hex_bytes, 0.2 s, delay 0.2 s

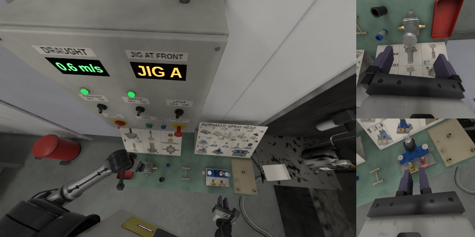R 245 786 -121, 27 58 77, 94 0 -33, 18. L -239 694 56, 0 100 0, -95 0 32, 94. Base. Camera 939, 0 90 44, 100 0 0

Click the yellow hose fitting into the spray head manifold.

8078007FC8017F2800CF5800800800800800800000800800800
